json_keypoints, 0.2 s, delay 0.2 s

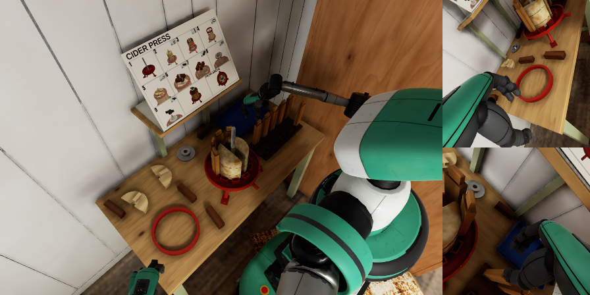R 555 -222 263, -13 -3 -99, 97 19 -13, 31, tips 15 24 125, 23 70 126, 6 70 125, -10 41 66, -21 39 60. L 302 500 261, 9 -8 -99, -68 72 -12, 58, tips 15 -10 124, 24 -83 125, 6 -83 125, -10 -40 66, -21 -39 60. Base. Camera 38 474 1168, 43 -42 -80, -71 -71 -1
{"right": {"points": [570.3, -217.9, 382.1, 529.7, -226.6, 266.6, 579.4, -217.0, 259.7], "thumb": [15.2, 23.6, 124.7], "index": [23.4, 69.6, 125.5], "middle": [5.9, 69.8, 125.4], "ring": [-9.7, 40.7, 66.4], "little": [-21.4, 38.9, 59.8]}, "left": {"points": [291.3, 509.0, 379.9, 275.1, 527.5, 256.3, 328.1, 471.6, 265.3], "thumb": [14.8, -10.5, 124.3], "index": [24.0, -83.4, 125.5], "middle": [6.1, -82.8, 125.0], "ring": [-9.9, -40.2, 65.9], "little": [-21.1, -39.4, 59.5]}, "base": [0.0, 0.0, 0.000]}

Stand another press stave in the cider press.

{"right": {"points": [561.3, -265.5, 351.7, 519.1, -266.5, 236.5, 569.5, -266.1, 229.3], "thumb": [14.5, 23.0, 124.7], "index": [23.4, 69.7, 125.5], "middle": [5.9, 69.3, 125.4], "little": [-21.2, 38.8, 59.9]}, "left": {"points": [291.4, 508.9, 379.9, 275.0, 527.6, 256.2, 328.2, 471.4, 265.2], "thumb": [14.7, -10.6, 124.3], "index": [24.0, -83.3, 125.5], "middle": [6.1, -82.6, 125.0], "ring": [-10.0, -39.9, 65.5], "little": [-21.2, -39.3, 59.3]}, "base": [0.0, 0.1, 0.000]}
